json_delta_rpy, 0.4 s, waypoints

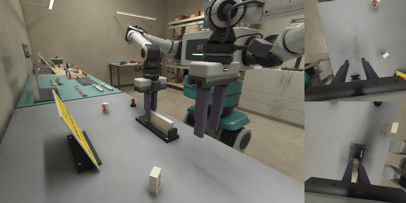R 418 -7 41, 0 0 -100, -100 -5 0, 17. L 425 275 119, 0 0 -100, 100 5 0, 51. Base. Camera 729 479 303, -52 -79 -32, -84 54 2

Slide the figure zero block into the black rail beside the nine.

{"right": {"position": {"x": -0.3, "y": 2.3, "z": -2.0}, "grip": 0.27}, "left": {"position": {"x": 0.5, "y": 0.3, "z": -0.1}}, "base": {"forward": 0.0, "left": 0.1, "turn_left": 0.0}}
